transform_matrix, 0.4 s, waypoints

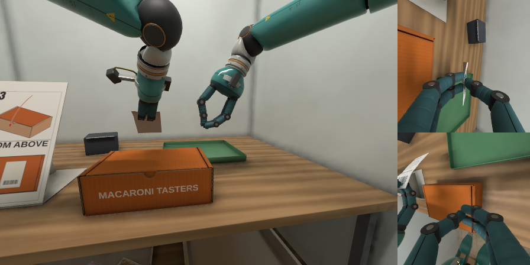R 610 -14 161, -9 49 -87, 15 -86 -49, 0, tips 0 -5 145, 12 3 146, -12 3 146. L 632 153 185, 69 37 -62, 62 14 77, 0, tips 0 8 144, 12 -5 146, -12 -5 145. Base. Head 1 10. Camera 194 1 207, 98 1 -18, 1 -100 0
right matrix: 0.984 0.152 -0.091 0.610 0.177 -0.856 0.486 -0.014 -0.004 -0.495 -0.869 0.161; gripper: 0.000; thumb: 0.000 -0.005 0.145; index: 0.012 0.003 0.146; middle: -0.012 0.003 0.146
left matrix: -0.370 0.618 0.693 0.632 0.919 0.137 0.369 0.153 0.133 0.774 -0.619 0.185; gripper: 0.000; thumb: 0.000 0.008 0.144; index: 0.012 -0.005 0.146; middle: -0.012 -0.005 0.145
base: 0.000 0.000 0.000
head: 0.013 0.177

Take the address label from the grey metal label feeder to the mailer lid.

right matrix: 0.984 0.152 -0.090 0.610 0.177 -0.856 0.486 -0.014 -0.003 -0.495 -0.869 0.161; thumb: 0.000 -0.004 0.144; index: 0.012 0.002 0.146; middle: -0.012 0.003 0.145
left matrix: -0.315 0.648 0.693 0.535 0.939 0.108 0.326 0.088 0.136 0.754 -0.643 0.185; thumb: 0.000 0.000 0.141; index: 0.012 0.001 0.143; middle: -0.012 0.001 0.142
